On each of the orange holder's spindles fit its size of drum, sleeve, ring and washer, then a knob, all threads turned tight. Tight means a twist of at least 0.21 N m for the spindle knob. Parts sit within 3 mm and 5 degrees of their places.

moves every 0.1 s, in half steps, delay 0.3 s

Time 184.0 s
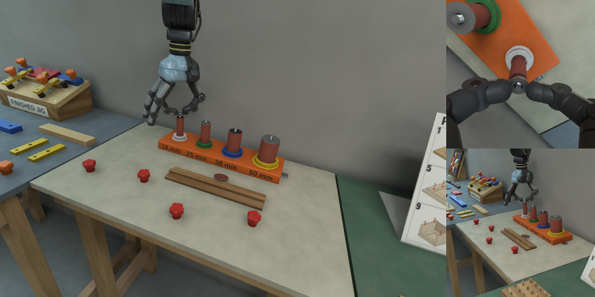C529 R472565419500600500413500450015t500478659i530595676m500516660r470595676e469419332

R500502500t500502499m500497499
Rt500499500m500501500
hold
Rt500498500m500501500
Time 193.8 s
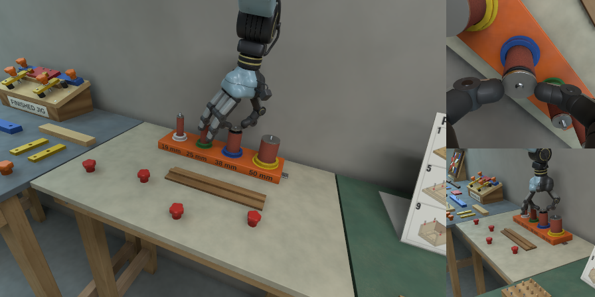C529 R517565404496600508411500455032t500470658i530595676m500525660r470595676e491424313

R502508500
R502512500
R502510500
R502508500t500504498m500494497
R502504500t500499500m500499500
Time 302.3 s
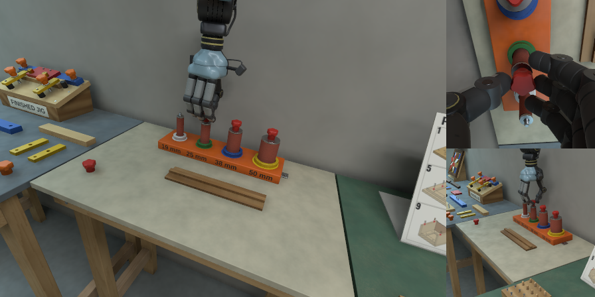C529 R494559413500600500447500415025t500477675i530517677m500525679r470517677e493427315

R498500498500604500500
R496498498500604500500
R496498500500604500500
R496498500500604500500
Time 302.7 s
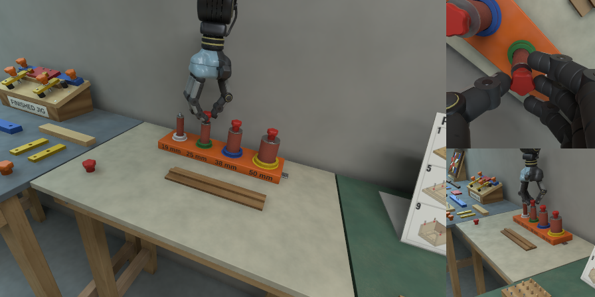C529 R494559412500600501405500470025t500477675i530516676m500525678r470516676e485422318

R496498500500604500500
R496498500500604500500
R496498502502606500500e459486519
R496498502502606500500
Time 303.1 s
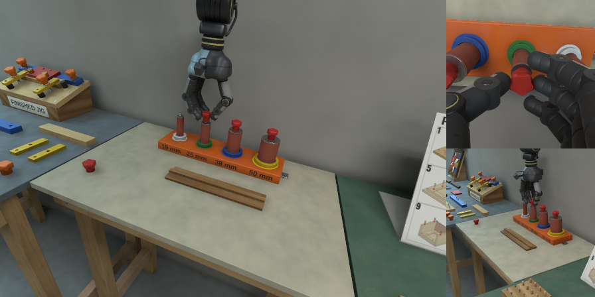C529 R495559412500600500409500541025t500476676i530516676m500524678r470516676e476417323

R496496502502604500500
R496496503500604500500
R496496503500606500500
R495496505502608500500
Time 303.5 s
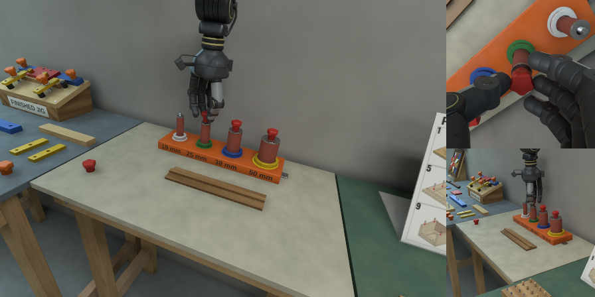C529 R494559412500600500460500592025t500476676i530516676m500524678r470516676e468415327

R495496505502608500500
R497496506502608500500
R497496506500610500500
R497496506502610500500
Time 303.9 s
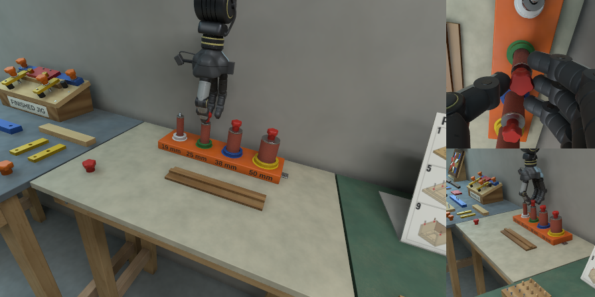C529 R494559411500600500532500595025t500476676i530516676m500524678r470516676e459413332

R497496506502610500500e461498522
R497494506502608500500
R499496506500588500500t500506498m500494498
R499496506500548498500t500501500m500499500
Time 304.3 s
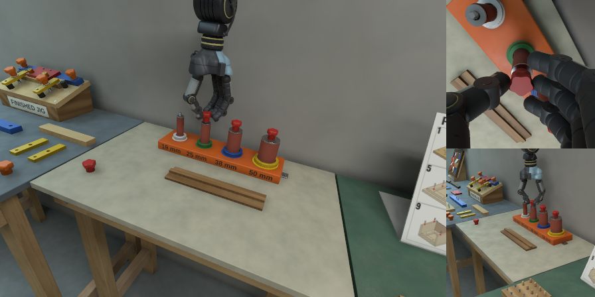C529 R494559411500600500589500546025t500476676i530516676m500524678r470516676e450412337

R500496504500512498500t500499500i500501500m500500499r500501500
R500496502500496500500t500498500m500500499
R500498500500476500500t500498500i500502500m500500499r500502500
R500500500500438500500t500498500i500502500m500501500r500502500
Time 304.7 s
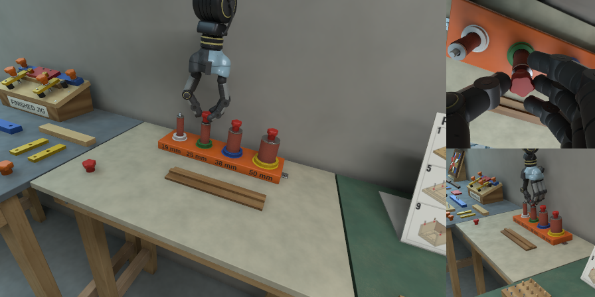C529 R494559412500600500600500498026t500476676i530516676m500525679r470516676e444413340

R500500498500406500500t500495500i500505500m500504500r500505500
R502500498500394500500t500495500i500508501r500509501
R500500498500392500500i500509502m500503500r500509502
R498500500498392500500m500500499r500507502
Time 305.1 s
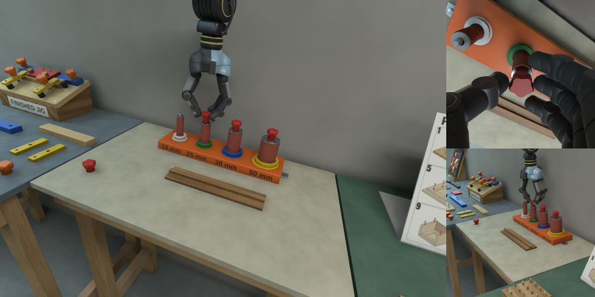C529 R494559412500600500597500526029t500474676i530518676m500526678r470518676e446412339

R500500500498392500500i500504501m500499500
R500500500500394500500r500502501e547504473
R502500498500394500500i500502500
R502500498500392500500r500501500
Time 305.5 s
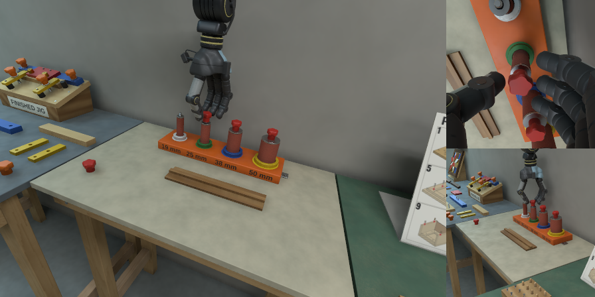C529 R494559412500600500552500585036t500469676i530526678m500529678r470527678e454412334

R500502500498392500500
R500502500498394500500
R500500500500396500500
R498500500500398502500
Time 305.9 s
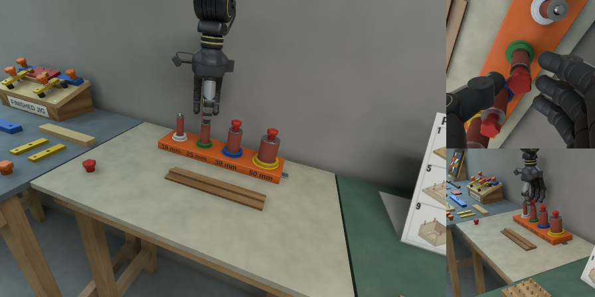C529 R494559412501600500489500599036t500469676i530528678m500529678r470528678e463413329

R498500498500398500500
R500502500498396500500e547518475
R500500500498396500500
R500502500498398500500
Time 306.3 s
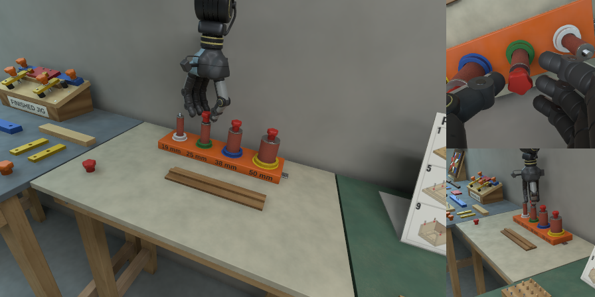C529 R494559412500600500419500559036t500469676i530529678m500528678r470528678e471415325

R500502500500398500500
R498500498500398502500
R500500498500398502500
R500502500498400500500
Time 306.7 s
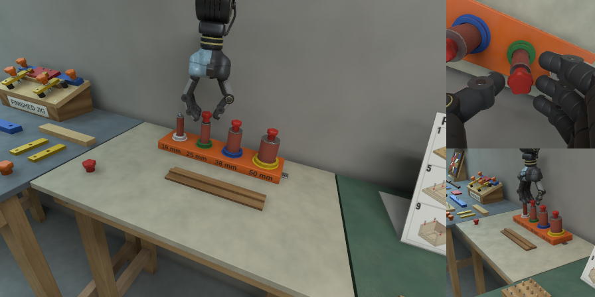C529 R494559412501600500400501490036t500469676i530529678m500528678r470528678e480419321

R500502500500402500500t500501500m500499500r500499500e543530479
R500500500500402500500t500505500i500496500m500495500r500496500
R502500498500402500500i500493500r500495500
R498500500498418500500t500505500i500495500m500495500r500495500
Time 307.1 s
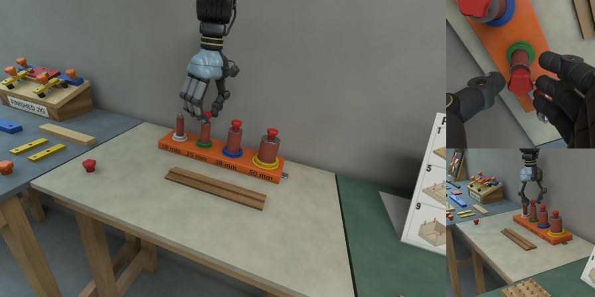C529 R494559412501600500431500428036t500469676i530529678m500528678r470528678e489424316

R498502502498454500500t500505500i500496500m500495500r500495500
Rt500501500i500496500m500499500r500495500
R500500500t500502499i500499500m500498499r500500499
Rt500506497i500498499m500495498r500499499
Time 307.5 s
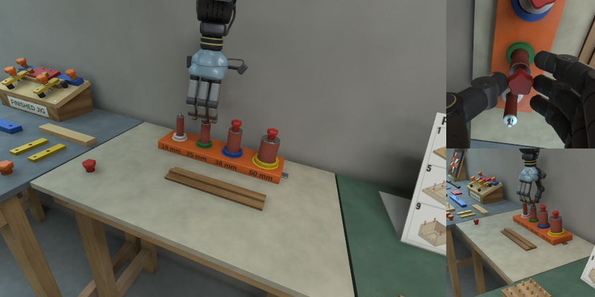C529 R494559412501600500485500401028t500473676i530523678m500524678r470523678e496429313

R500500500502506500500t500511496i500497499m500493498r500498499
R500500498502536500500t500511496m500493498r500497499
R498500498500572500500i500497499m500492498r500497499e477480509
R498500498500594500500
